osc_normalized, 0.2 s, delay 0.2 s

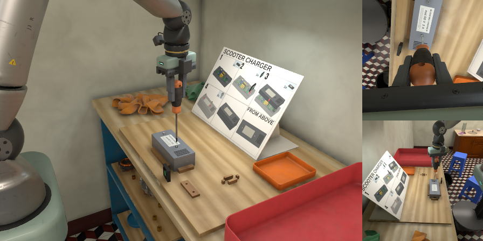R 507 126 1042, 0 1 -100, 96 28 0, 32. Camera 119 -633 1391, 42 79 -45, 88 -47 1

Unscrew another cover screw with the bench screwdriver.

[0.000, -0.003, 0.005, 0.000, 0.000, 0.000, 0.60]
